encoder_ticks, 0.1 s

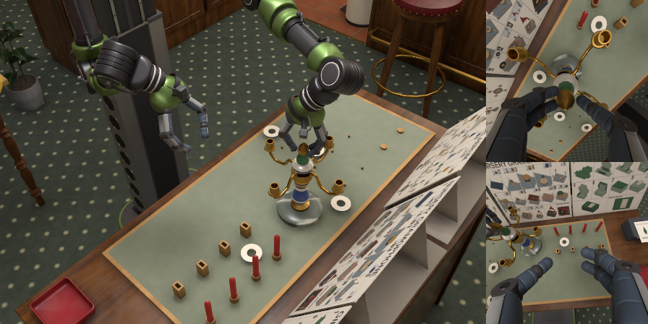R joints 18 1 130 51 -104 84, 523 -250 358, 57 0 -82, 0 -100 -1, 42, tips 0 -30 145, 12 29 147, -12 29 147. L joints -18 56 31 32 -112 55, 660 -26 259, 0 0 -100, -86 -52 0, 25, tips 0 22 144, 12 -20 146, -12 -20 146. Torso joints 838. Base. Camera 1182 -725 1112, -50 48 -72, 72 70 -4
2250,2057,3530,2623,866,3009,42,0,-30,145,12,29,147,-12,29,147,1841,2683,2400,2408,774,2670,25,0,22,144,12,-20,146,-12,-20,146,838,0,0,2048

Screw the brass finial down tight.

2250,2057,3529,2623,866,3009,42,0,-30,145,12,28,146,-12,29,146,1846,2651,2463,2439,786,2743,25,0,21,144,12,-20,146,-12,-20,146,838,0,0,2048
